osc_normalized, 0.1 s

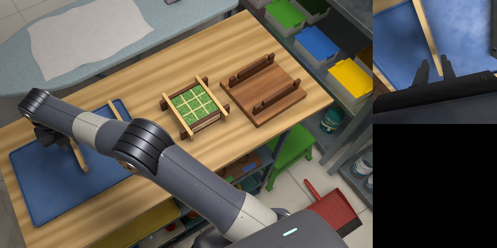R 523 447 96, 0 -1 -100, 21 -98 0, 28. Base. Camera -1 188 1009, 46 -9 -88, -29 -95 -5

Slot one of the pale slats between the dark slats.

[0.002, 0.006, -0.068, -0.003, 0.015, 0.014, 0.50, 0.000, 0.000, 0.000]
